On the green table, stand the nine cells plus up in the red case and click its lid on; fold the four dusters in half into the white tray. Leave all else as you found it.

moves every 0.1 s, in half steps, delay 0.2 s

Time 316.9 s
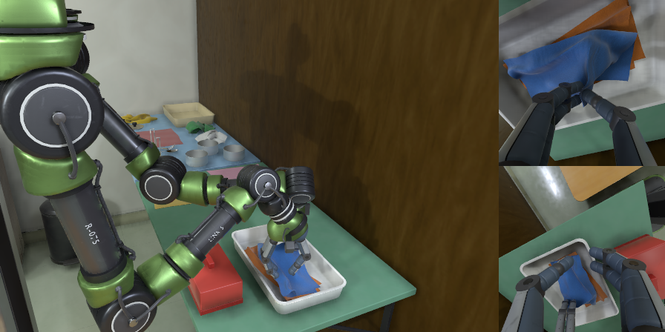C524 R525646430499600500400499494023t500479645i512519647m488519646e447629383 L536663479500600498503502600000t500509646i512493648m488494648e449609469

L499484488
L499480487
L499480487500498500500
L499482488
L498486490
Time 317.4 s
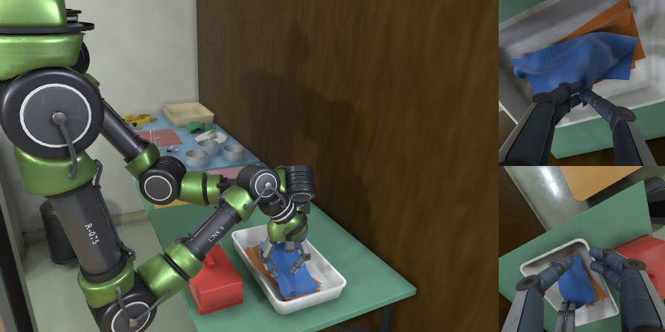C524 R525646430499600500400499494023t500479645i512519647m488519646e447629383 L536661477500600498503502600000t500509646i512493648m488494648e449609469

L499488493
L498492495
hold
hold
L498498499
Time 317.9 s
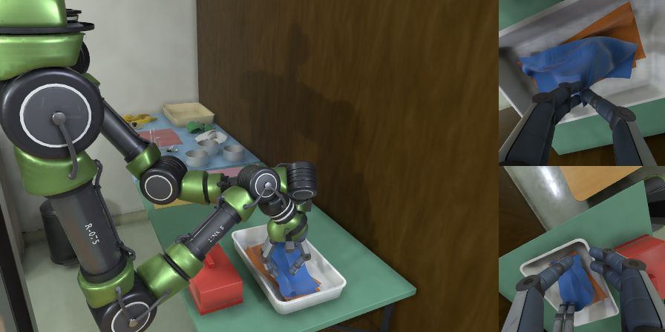C524 R525646430499600500400499494023t500479645i512519647m488519646e447629383 L536658475500600498502502600000t500509646i512493648m488494648e450608468

hold
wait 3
R503500508501496503500 L497498501499504497500
R511504516502492505500 L497498501495510496500
R523510527504486511500 L497498503491518492500
R532514536508482512500 L497498503487524490500
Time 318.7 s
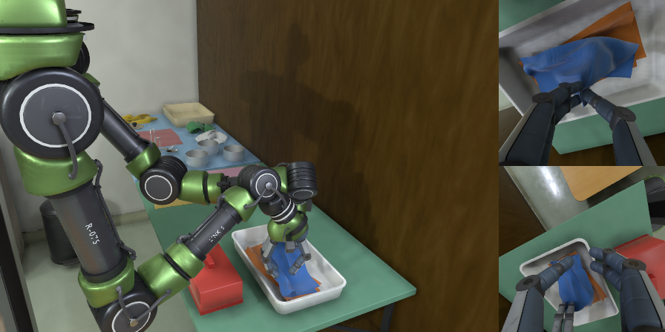C524 R526646430498600500400498493023t500479645i512519647m488519646e447629383 L536658475500600498503502600000t500509646i512493648m488494648e450608468

R536516542509478515500 L497498503485526489500
R538516543509478515500 L497500503483528488500
R538516543509478515500 L497498503484528486500
R537516545509478515500 L497498501484528486500
R537516545509478515500 L497498501485524489500
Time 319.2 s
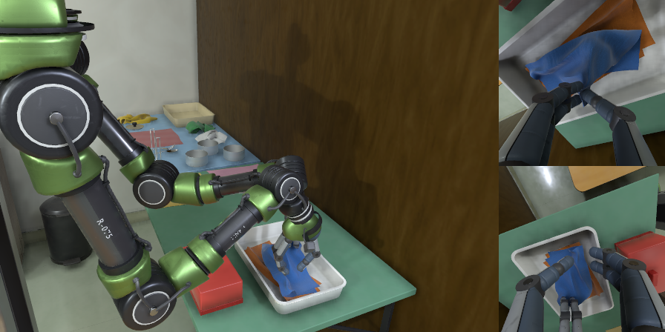C524 R533650439487599504403488478023t500479645i512519647m488519646e457627389 L536658475507599487522511597000t500509646i512493648m488494648e443614471

R537516545509478515500 L497498501487520490500
R534520541510478513500 L497500501490516493500
R532526538509482510500 L497498501493510495500
R525536533506488507500 L497498501497506497500
R519544530
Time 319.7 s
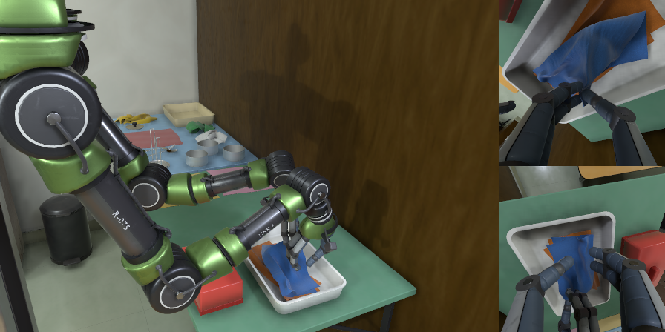C524 R540653447476597507409480463023t500479645i512519647m488519646e466623393 L536658475510597478536517592000t500509646i512493648m488494648e439616473

R514548528
R510550526
R508544521
R505538518
R505528513
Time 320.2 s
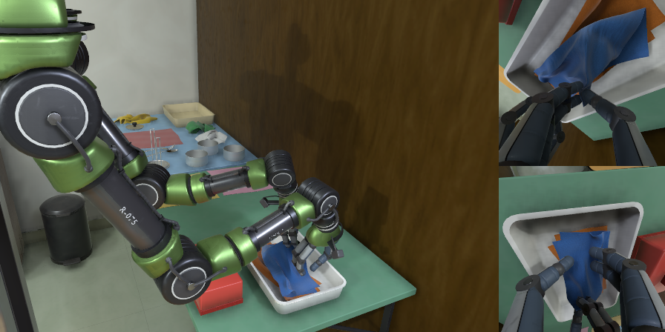C524 R545664453474596507411479459023t500479645i512519647m488519646e471620397 L536658475511597477538518591000t500509646i512493648m488494648e438617474

R502520510
hold
hold
hold
hold
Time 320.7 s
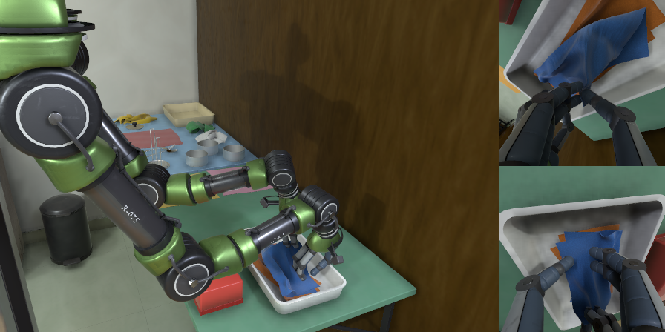C524 R545668455474596507411479460023t500479645i512519647m488519646e472620397 L536658475511597477538518591000t500509646i512493648m488494648e438617474

R498504499
R500508500
R500514500
R500518500
R500522500
R498524499
R499522497
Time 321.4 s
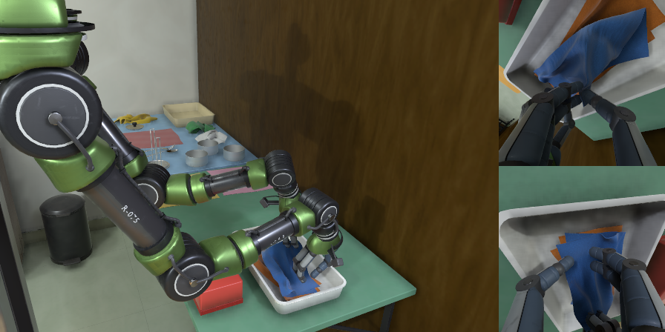C524 R546670455474596507411479460023t500479645i512519647m488519646e472620397 L536658475511597477538518591000t500509646i512493648m488494648e438617474

R499518497
R498512499
R498508499
hold
hold
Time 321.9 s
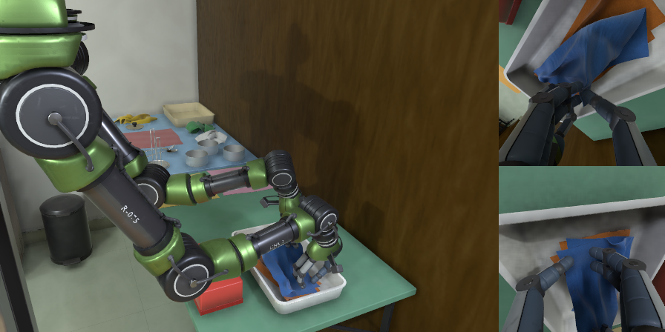C524 R546675455474596507411479460023t500479645i512519647m488519646e471620397 L536658475511597477538518591000t500509646i512493648m488494648e438617474

hold
hold
R498500499
Rt500500501
hold
R497500501
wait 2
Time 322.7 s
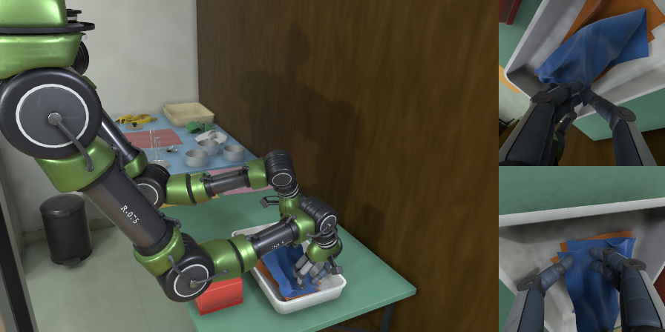C524 R546675455474596508411479460022t500480646i512519647m488519646e471620397 L536658475511597477538518591000t500509646i512493648m488494648e438617474

R498500499t500499500
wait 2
Rt500499500 L499498502500498500500
L499498502501496503500
L499498506503492503500
L499500508505488504500
R498500499 L500500509505486504500
L500500509506484507500
